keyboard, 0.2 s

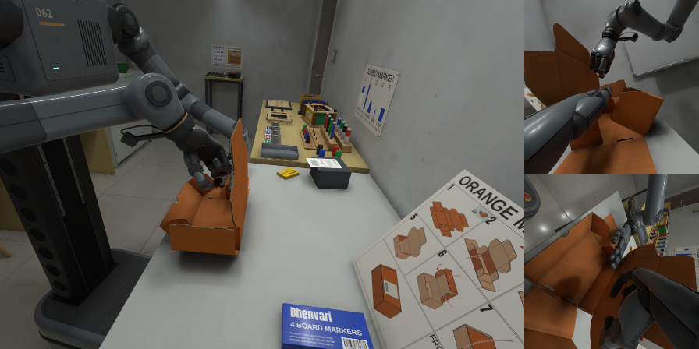R -77 293 475, 48 76 -43, 32 30 90, 19, tips 17 22 108, 26 71 109, 6 44 75, -13 40 66. L -97 433 659, -28 74 -61, -25 56 79, 28, tips 58 -103 74, 33 -142 97, 6 -153 101, -22 -144 97. Base. Camera 1249, 4 47 88, 100 -8 0

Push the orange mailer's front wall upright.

R> d19 r10 x1
